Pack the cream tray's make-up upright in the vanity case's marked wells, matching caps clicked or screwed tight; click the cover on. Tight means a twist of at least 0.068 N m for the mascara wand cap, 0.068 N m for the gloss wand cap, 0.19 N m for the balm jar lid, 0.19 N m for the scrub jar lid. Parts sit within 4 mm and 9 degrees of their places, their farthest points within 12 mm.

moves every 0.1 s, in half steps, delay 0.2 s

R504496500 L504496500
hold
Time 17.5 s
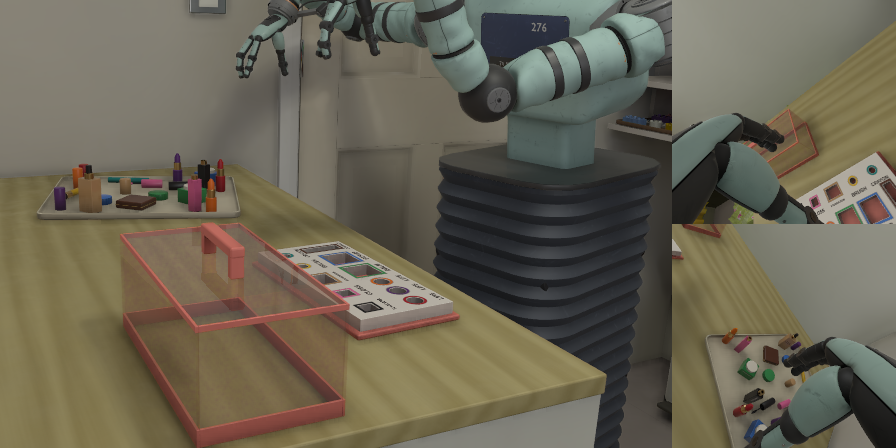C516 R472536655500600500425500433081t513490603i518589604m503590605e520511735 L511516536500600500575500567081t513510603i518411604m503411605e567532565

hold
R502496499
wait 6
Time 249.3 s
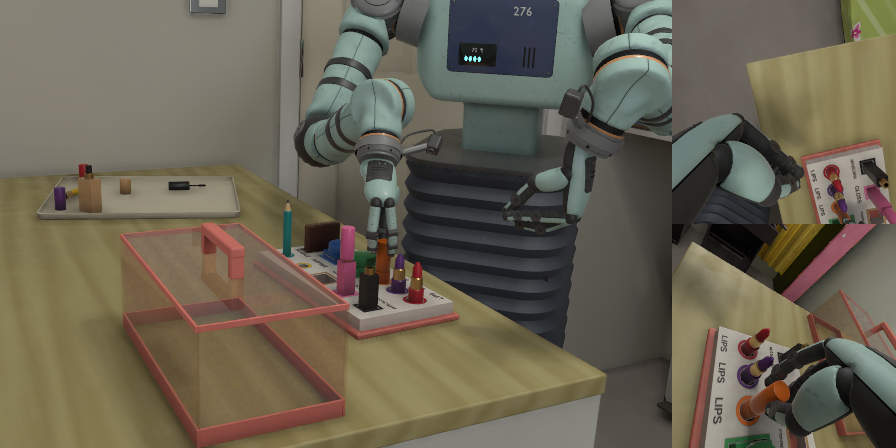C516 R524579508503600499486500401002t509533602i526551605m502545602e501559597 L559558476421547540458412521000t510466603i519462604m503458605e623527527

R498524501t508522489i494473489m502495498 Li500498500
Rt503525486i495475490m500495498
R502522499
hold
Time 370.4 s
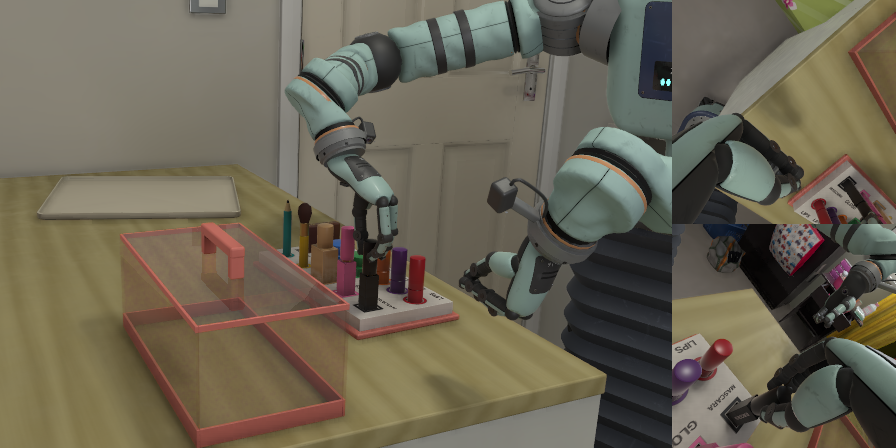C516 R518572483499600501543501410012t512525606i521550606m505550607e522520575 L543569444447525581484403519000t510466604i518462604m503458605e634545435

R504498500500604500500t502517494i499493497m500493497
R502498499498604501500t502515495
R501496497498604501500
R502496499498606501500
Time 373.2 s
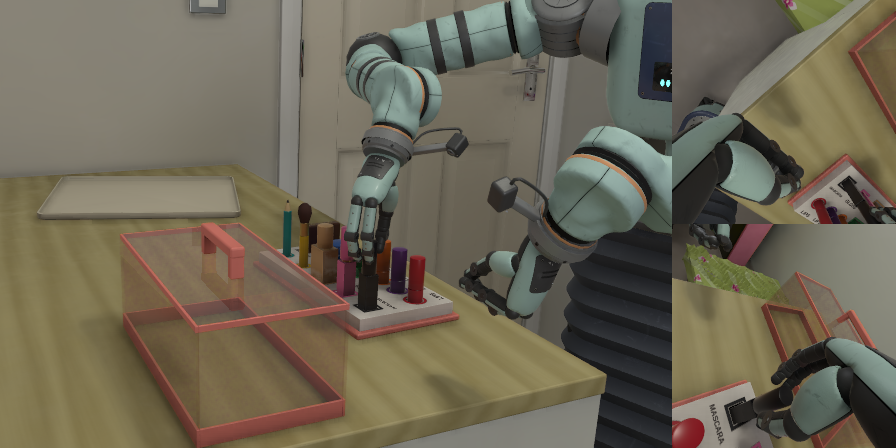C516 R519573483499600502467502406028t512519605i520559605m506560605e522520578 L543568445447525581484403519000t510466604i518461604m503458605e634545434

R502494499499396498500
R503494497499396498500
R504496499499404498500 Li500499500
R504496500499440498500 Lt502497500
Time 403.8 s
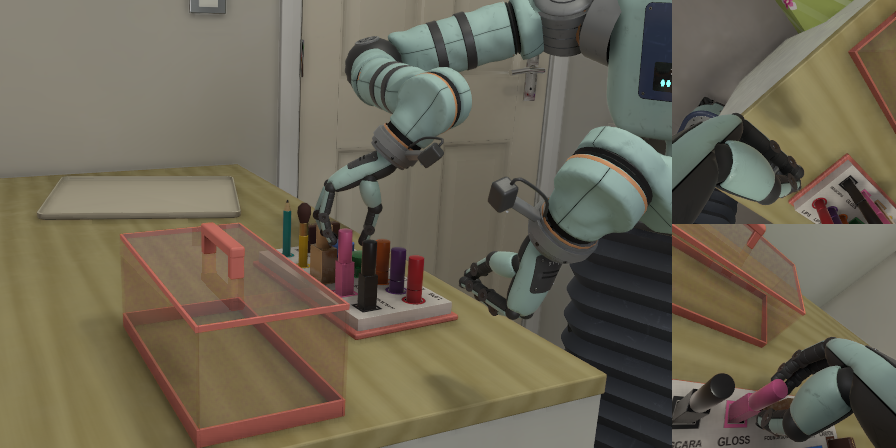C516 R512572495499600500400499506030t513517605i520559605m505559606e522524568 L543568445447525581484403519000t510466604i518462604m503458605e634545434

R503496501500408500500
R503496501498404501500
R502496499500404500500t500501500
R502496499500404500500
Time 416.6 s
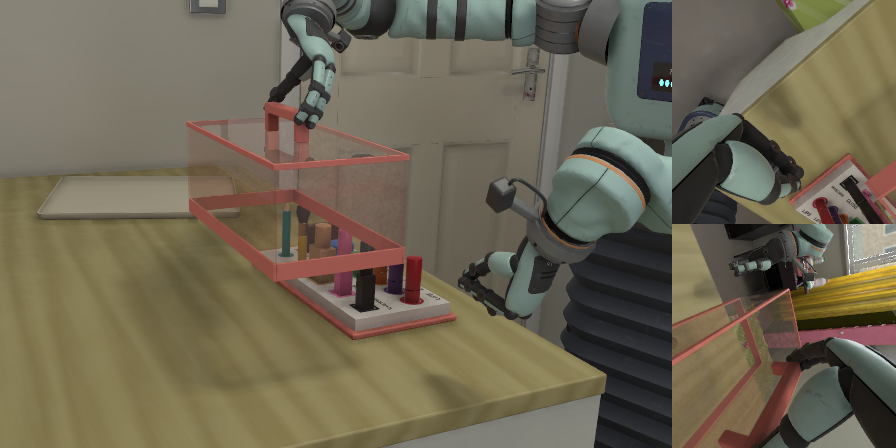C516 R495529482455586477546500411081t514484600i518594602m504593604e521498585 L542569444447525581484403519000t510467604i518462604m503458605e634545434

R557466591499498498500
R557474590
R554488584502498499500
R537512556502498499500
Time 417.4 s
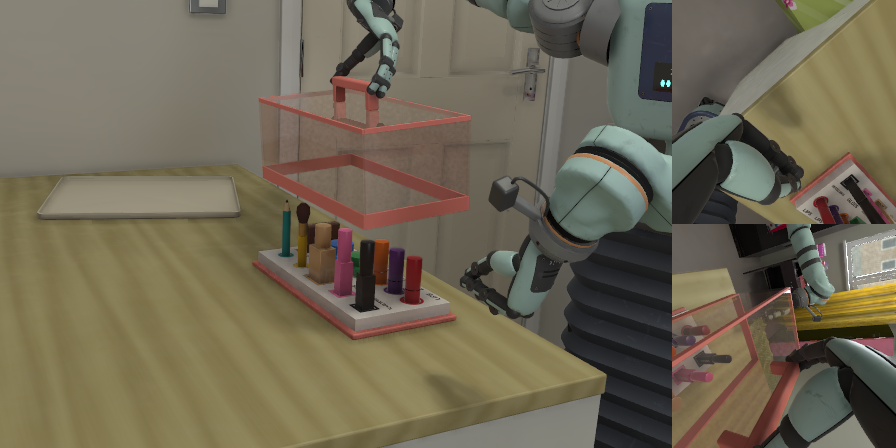C516 R513528513456587476548500412081t513483600i519593602m505593604e540477611 L543568444447525581484403519000t510467604i518461604m503458605e634545434

hold
Li500498500
hold
hold
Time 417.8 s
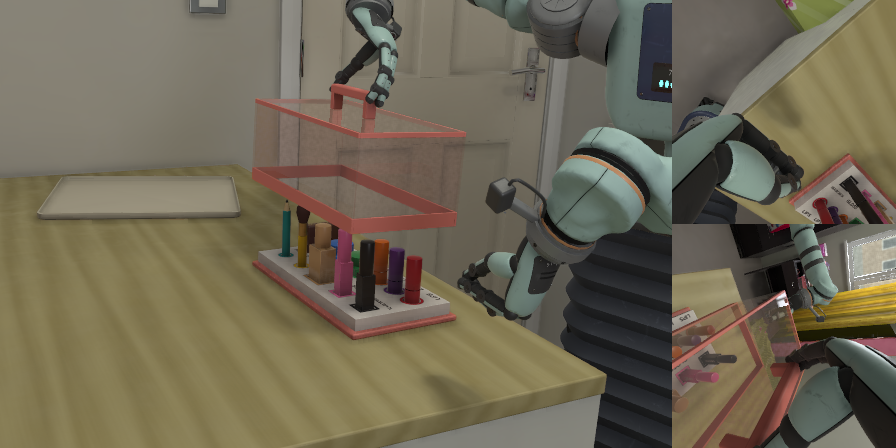C516 R513529513456587476548500412081t513484600i519593602m504592604e540476611 L542569444447525581484403519000t510467604i518461604m503458605e634545434

R504494500
hold
hold
hold
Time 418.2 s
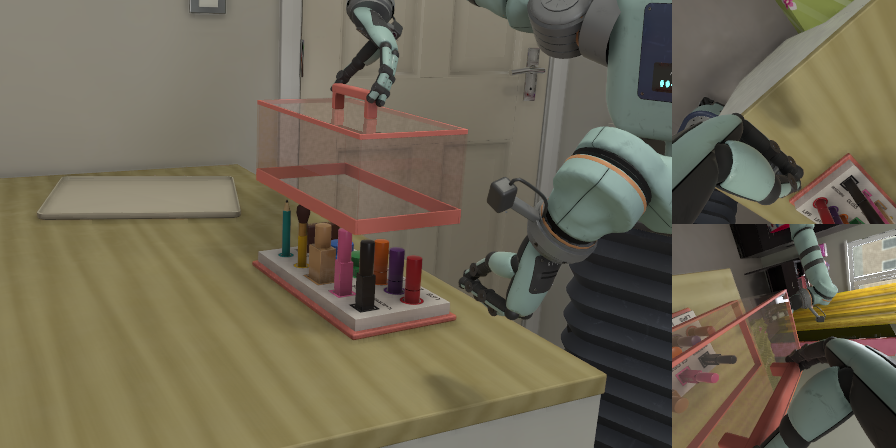C516 R513529513456587476548500412081t513484600i519593602m504592604e540476612 L542569444447525581484403519000t510467604i518461604m503458605e634545434

R504510500501498497500
R504530500502496493500
R503548501502498495500
R502556499
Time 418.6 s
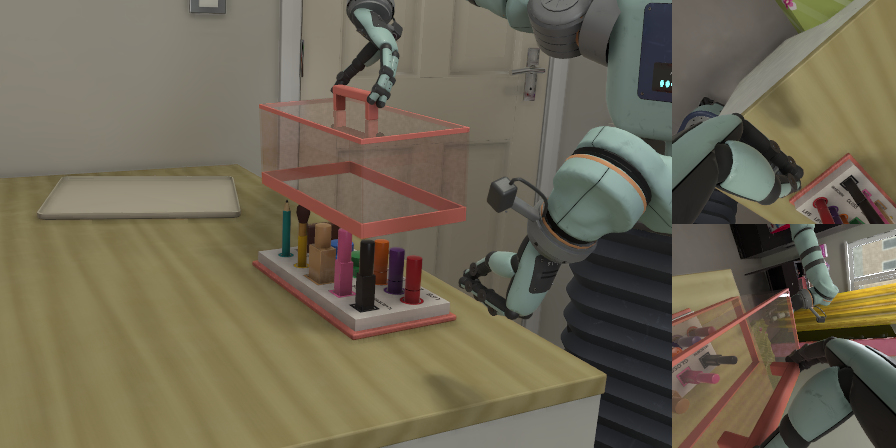C516 R513531513458588476549500413081t513484600i519593602m504592604e539478611 L543568444447525581484403519000t510467604i518461604m503458605e634545434

R504560500
R507558502
R507548502
R506534500
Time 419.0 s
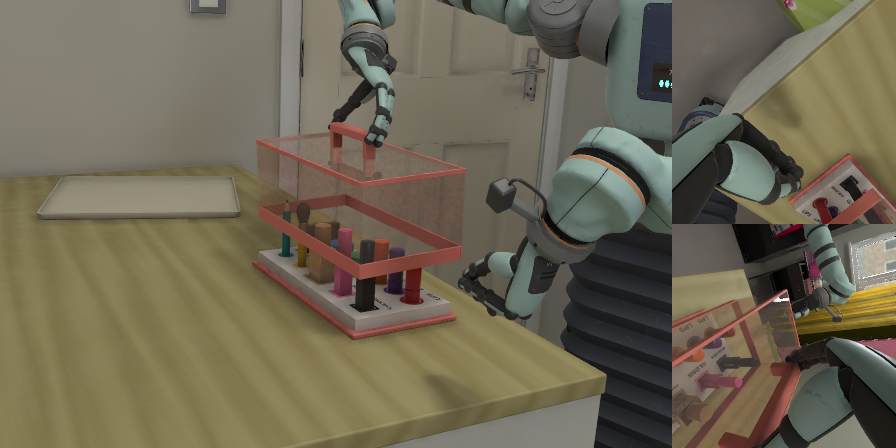C516 R513545513460588477549500413081t513484600i519593602m504592604e536485610 L542569444447525581484403519000t510467604i518461604m503458605e634545434

R504514500
hold
Rt498504501i498490503m500494501
hold
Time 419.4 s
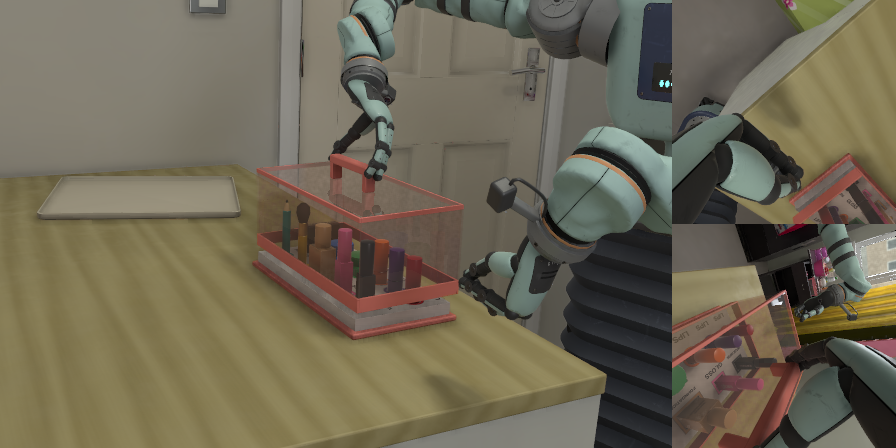C516 R513553513460588477549500413081t513484600i519593602m504592604e534488609 L542569444447525581484403519000t510467604i518461604m503458605e634545434

hold
R504494500
R504494500499500503500
R504494500
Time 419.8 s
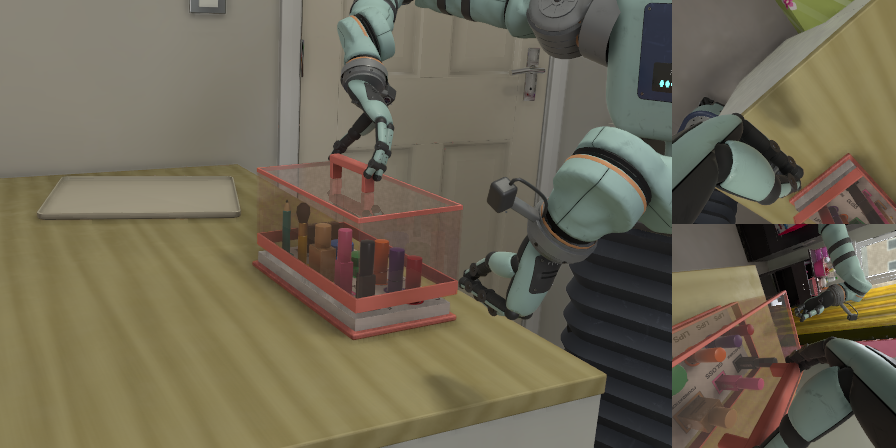C516 R513553513459588477549500413081t514483600i518592603m504592604e534488609 L542569444447525581484403519000t510467604i518461604m503458605e634545434

R504494500497500503500
R504494500498498505500
R504496500
R504498500499500503500
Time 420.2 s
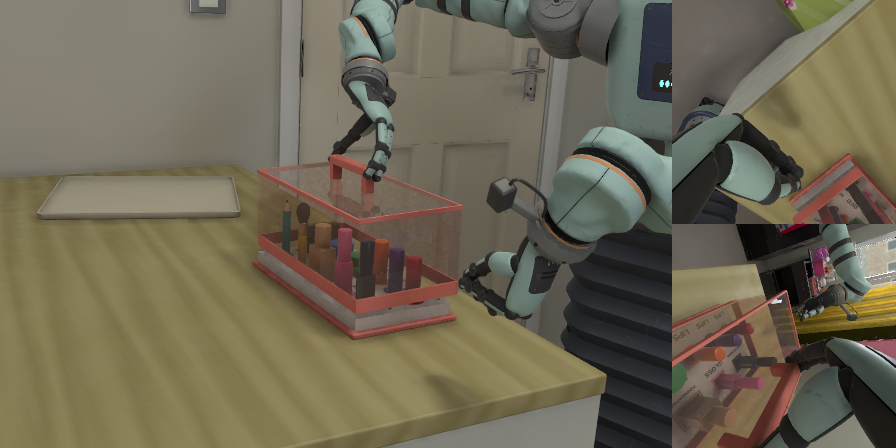C516 R513553513458587475549499413081t514483599i518592603m504592604e535488609 L542569444447525581484403519000t510467604i518461604m503458605e634545434

R504500500
R504498500
hold
hold
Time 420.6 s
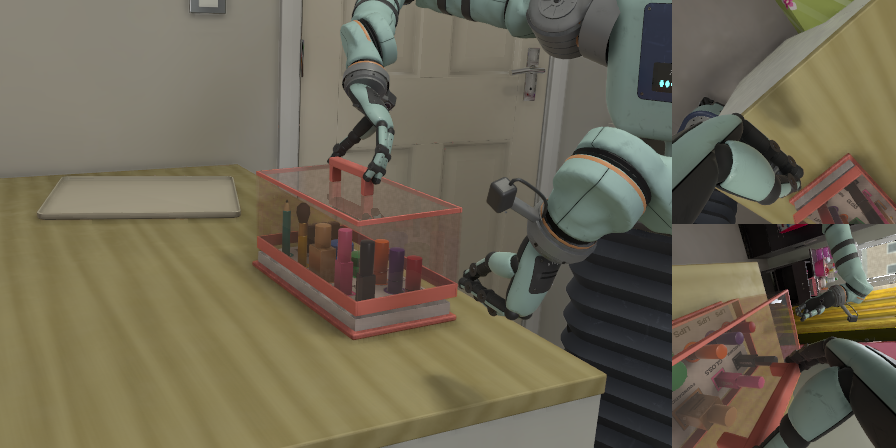C516 R513554513456586475550500413081t514483599i518592603m504592604e535488609 L542569444447525581484403519000t510467604i518461604m503458605e634545434

hold
R504496500499498503500
R504500499
R504504499501500502500
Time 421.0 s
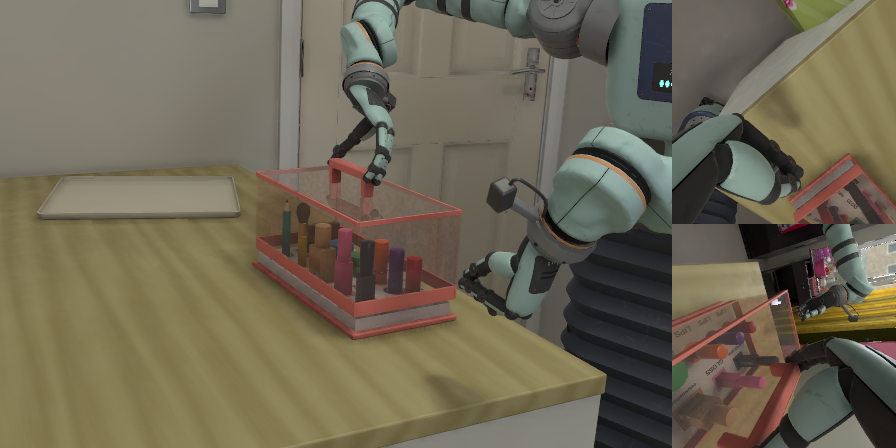C516 R513554513456586474550500413081t514483599i518592603m504592604e535489609 L542569444447525581484403519000t510467604i518461604m503458605e634545434

R504508500
R506510500t496505502m501495501 Li500499500
R506510500
R504506500
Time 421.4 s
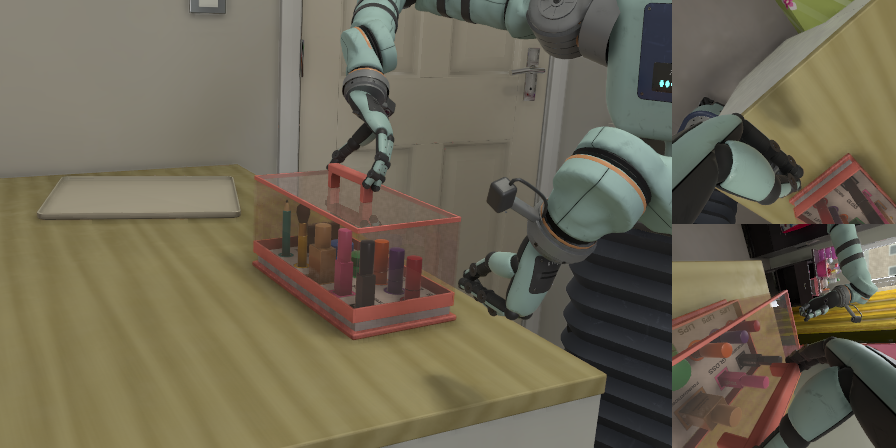C516 R513557513456586474550500414081t514483599i518592603m504592604e534491609 L542569444447525581484403519000t510466604i518461605m503458605e634545434

hold
R504496500
R504496500
hold
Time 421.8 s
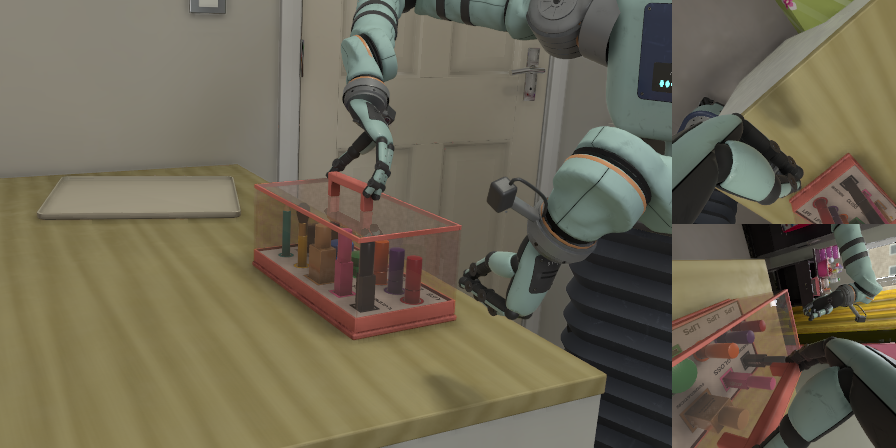C516 R513559513455586474550500414081t513482600i518593602m504592605e534492609 L543568444447525581484403519000t510467604i518461604m503458605e634545434

Rt498509502i498488503m501493500
Rt498522505i498480504m501488501
Rt499534505i498471504m500484501
R504498500t499534505m500483501
R502502499
R502506499 Li501498500
R501510497
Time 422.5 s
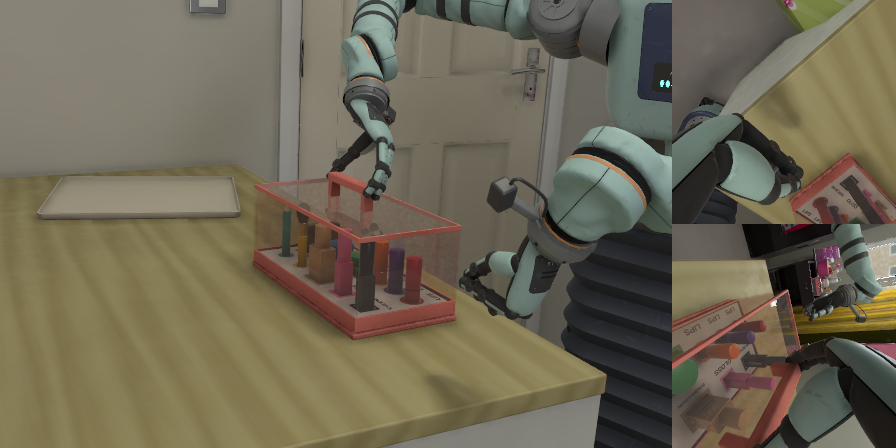C516 R513559513455586474550500414081t512484600i518592602m504592604e534492609 L543568445447525581484403519000t510467604i518461604m503458605e634545434

R499516496
R497520497
Rt504538504i500472504m501485501
hold
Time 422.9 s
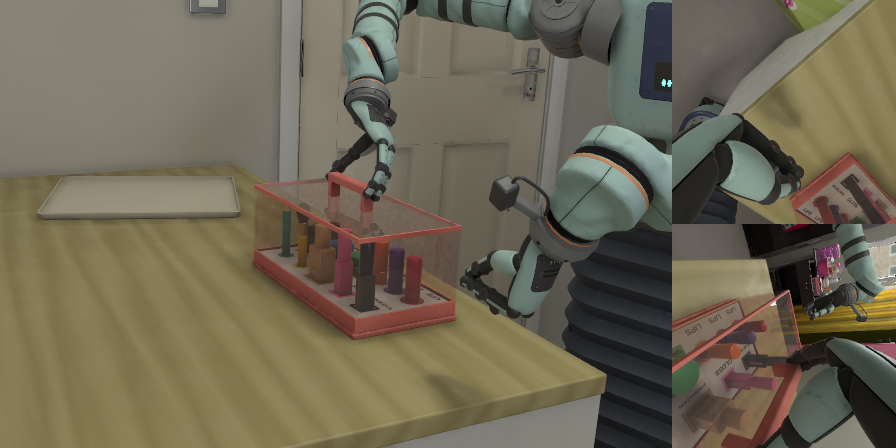C516 R513560513455585474550500413081t509484600i516593602m502592604e533493608 L543568445447525581484403519000t510467604i518462604m503458605e633545435

hold
hold
hold
R500506496t504530504i500475505m501485502
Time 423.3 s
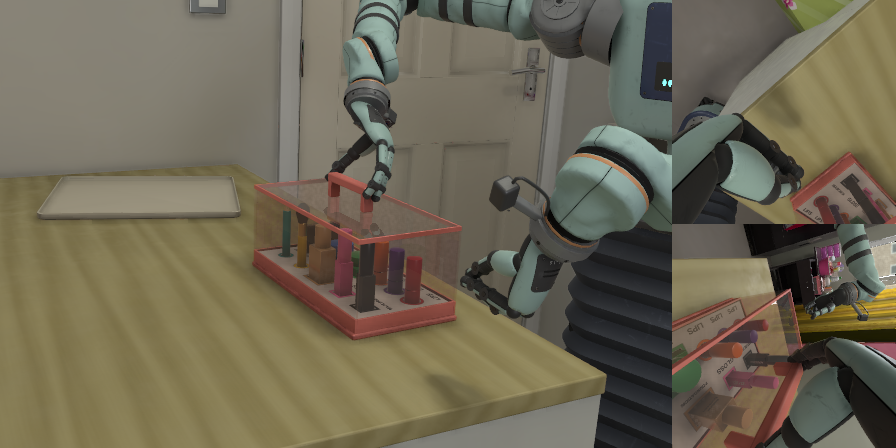C516 R513560513454585475550501413081t509486601i517594601m502594603e533493609 L543568445447525581484403519000t510467604i518462604m503458605e633545435

R503494497t504526504i500478505m501487502 Li500498500
R503488497t503522504i500480505m501488502
R505484496t501520504i499481505m501489502
R506484498t499518503i499483504m500490501
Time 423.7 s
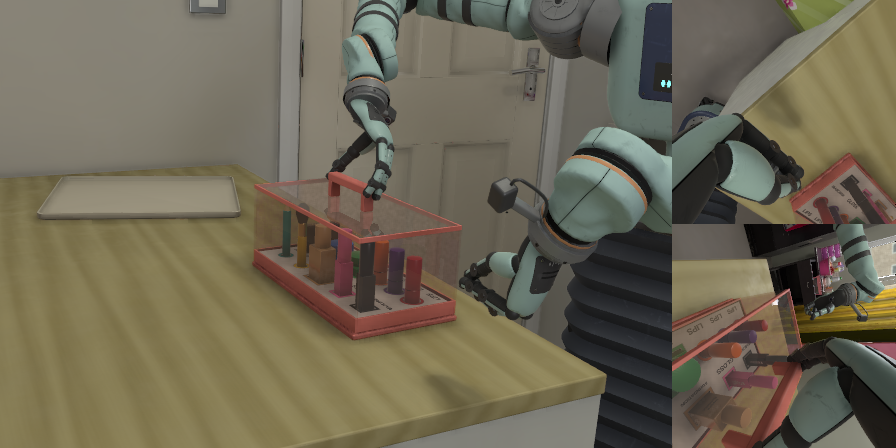C516 R513559513455586475550501413081t512486602i518594601m503594603e534492609 L542569444447525581483403519000t510467604i518462604m503458605e633545434

Rt498517503
R508490499t498516503i498484505
Rt496514503
hold
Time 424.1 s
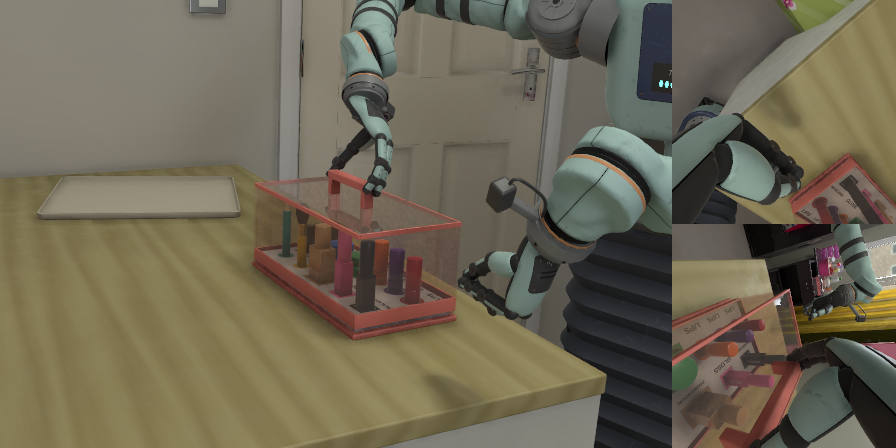C516 R513558513455586475550501413081t514486602i519595601m504594603e534491609 L542568444447525581484403519000t510467604i518462604m503458605e634545434

R506492498i499484504m500491501
R504490499
R504498500t496515503i499486504m500493501
R504506500i499487504m500493501
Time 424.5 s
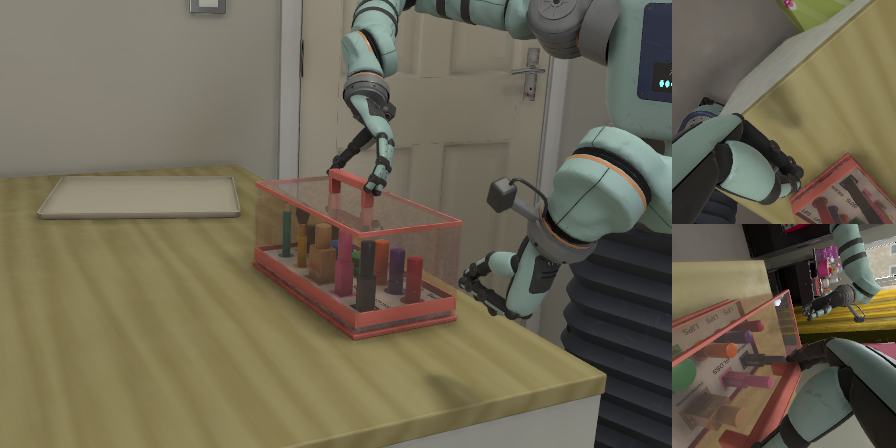C516 R513557513455586475550500414081t513485601i519593602m504593603e534491609 L542569444447525581484403519000t510467604i518462604m503458605e634545434

R504504500
hold
hold
hold
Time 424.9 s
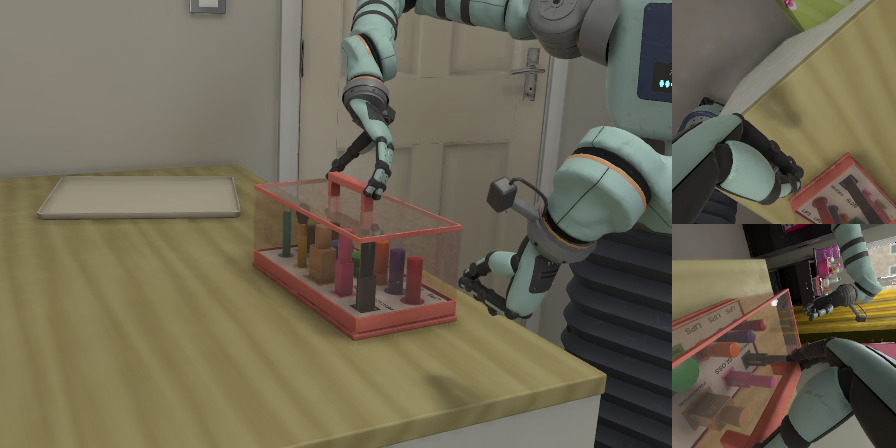C516 R513559513455586475550500413081t512486601i519594602m504594603e534492609 L542568444447525581484403519000t510467604i518461604m503458605e634545434

hold
hold
R504496499
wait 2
R504498499t497518504i498483505m500490502
Rt498532504i498474505m500485502
R504500499t499537504i498471505m501484502
R502504499
R500510500m501484501
R499518498t501537503
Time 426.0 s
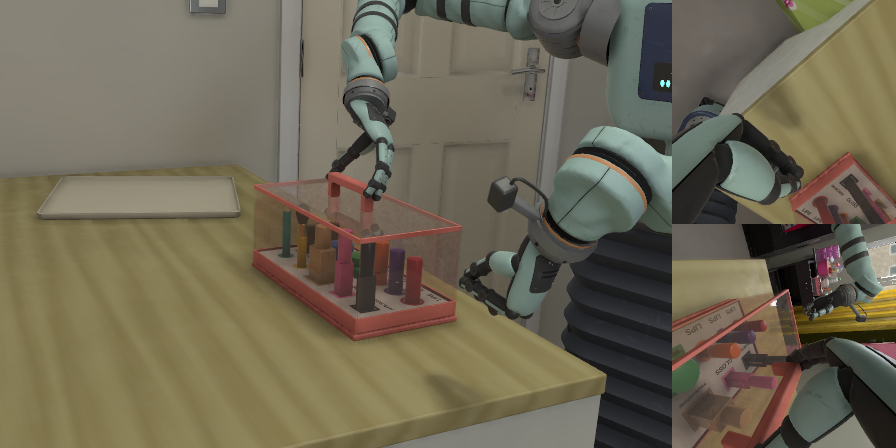C516 R513559513455586474550500413081t510486601i518593602m503594604e533492609 L543568445447525581484403519000t510467604i518461604m503458605e634545434

R497522497
R497526497t506537504i499471505m501483502
R496524495
hold
